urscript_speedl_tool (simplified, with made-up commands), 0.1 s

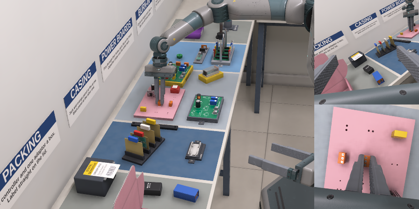R -64 1081 1775, -7 96 -27, -97 1 26, 12. L 253 834 1042, -77 7 64, 63 28 73, 128. Base. Camera 1871, -4 53 85, 100 7 0

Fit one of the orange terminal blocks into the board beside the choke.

right: speedl(in_tool([0.026, 0.006, -0.098, 0.00, 0.00, 0.00]), a=5)
right: rq_move(254)
left: speedl(in_tool([0.000, 0.000, 0.000, 0.00, 0.00, 0.00]), a=5)
left: rq_move(0)
set_base([0.000, 0.000, 0.00])
